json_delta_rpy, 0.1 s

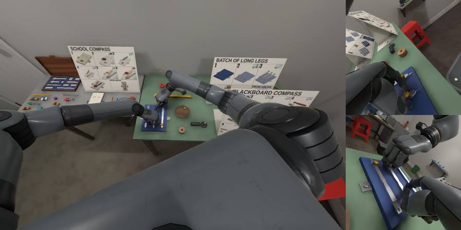R 542 -134 20, -2 15 -99, -14 98 15, 0, tips 35 77 94, 30 110 121, 6 40 65, -13 38 59. L 434 -34 32, 1 2 -100, 35 94 2, 9, tips 17 -28 124, 25 -65 125, 6 -44 75, -13 -40 67. Base. Head -24 61. Camera 109 -25 695, 44 -19 -88, -40 -92 0

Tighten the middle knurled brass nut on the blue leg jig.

{"left": {"position": {"x": 0.6, "y": 0.2, "z": 0.0}, "rotation": {"roll": -0.1, "pitch": 0.0, "yaw": 3.7}}}
